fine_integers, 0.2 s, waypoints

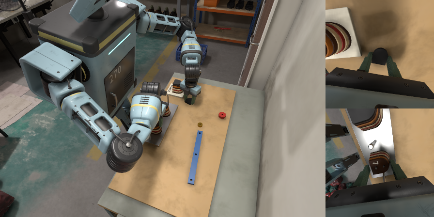R 259 -61 91, 0 -1 -100, 100 -2 0, 58. L 364 207 24, 0 0 -100, 94 -33 0, 40. Base. Camera 546 -603 840, -27 62 -73, 93 37 -4
25917,-6112,9074,22401,22011,-103,5830,36359,20730,2409,25597,18178,-65,4018,0,0,0

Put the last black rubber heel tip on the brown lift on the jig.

25913,-6163,9286,22400,22012,-97,6330,36362,20784,2608,25595,18173,-64,3625,-14,-1,0
